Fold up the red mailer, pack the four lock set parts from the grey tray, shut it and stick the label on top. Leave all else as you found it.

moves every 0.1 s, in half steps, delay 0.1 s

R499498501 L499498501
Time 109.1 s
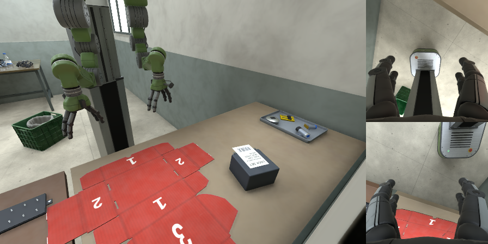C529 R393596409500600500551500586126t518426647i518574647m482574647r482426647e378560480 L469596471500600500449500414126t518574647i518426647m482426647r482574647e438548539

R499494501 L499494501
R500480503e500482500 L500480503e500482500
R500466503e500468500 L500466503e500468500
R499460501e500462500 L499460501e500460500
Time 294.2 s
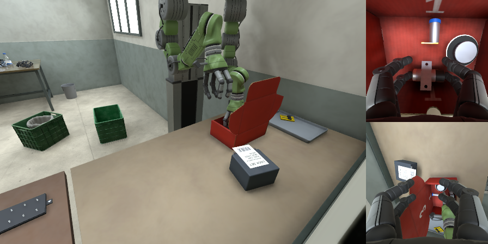C529 R535558409516594469458534584050t519467646i518533646m482533646r482467646e494544483 L570613440508599487416500446059t519538647i518462646m482461646r482545647e572554525

Lr500478498
Lt500504500i500496500m500509499r500482498
Lt500510500i500490500m500503500r500488499
Li500490500m500502500r500490499
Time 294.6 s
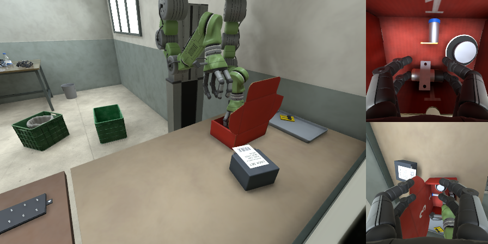C529 R535558409516594470458534584050t519467646i518533646m482533646r482467646e494544483 L570613440508599487416500446063t519540647i518461646m482458647r482543647e572554525

Lm500502500r500492500
Lm500502500r500493500
Lt500501500m500502500r500495500
Lm500501500r500496500
Lm500501500r500498500
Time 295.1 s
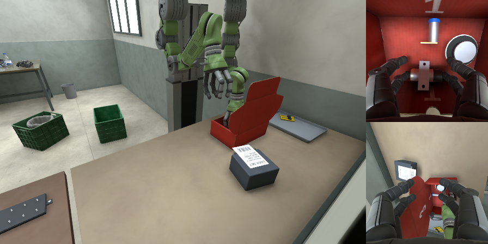C529 R535558409516594469458534584050t519467646i518533646m482533646r482467646e494544483 L570613440508599487416500446080t519548647i518452646m482455647r482542647e572554525

Lm500501500r500499500
Lm500500501r500500499
Lm500499500r500501499
Lr500502499
Lm500498500r500503500
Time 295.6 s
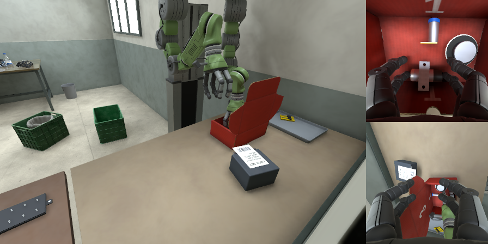C529 R535558409516594469458534584050t519467646i518533646m482533646r482467646e494544483 L570613440508599487416500446080t519548647i518452646m482454647r482543646e572554525

Lm500498500r500504500
Lm500498500r500504500
Lr500503500
hold
L500496503
L501480501
L500464500
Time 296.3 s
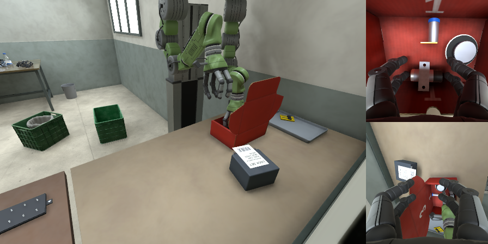C529 R535558409516594469458534584050t519467646i518533646m482533646r482467646e494544483 L570613440508599487416500446080t519548647i518452646m482452647r482548646e572554525

L500452500501498501500
L504444499506496503500
L510428499514492509500
L517418500518484513500
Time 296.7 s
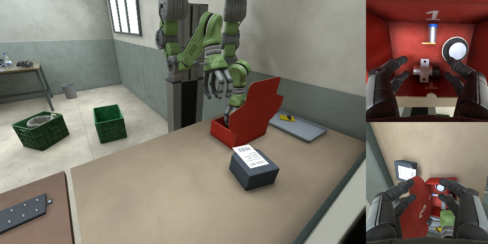C529 R535558410516594469458534584050t519467646i518533646m482533646r482467646e494544483 L570604440507599488416500445080t519548647i518452646m482452647r482548646e572552523

L532430510516458513500
L551452526510430510500
L568474543504406504500
L579488551503394500500
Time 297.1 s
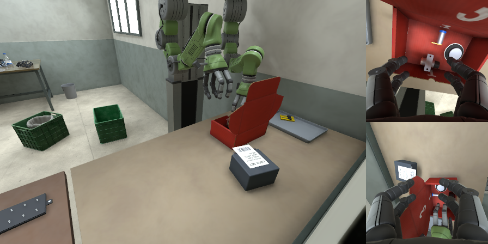C529 R535558409516594470458534584050t519467646i518533646m482533646r482467646e494544483 L578589443500600499442499418080t519548647i518452646m482452647r482548646e576546519

L583496555503388500500
L583498555500386500500
L582498554501386499500e510506533
L583500553501386499500e510498527
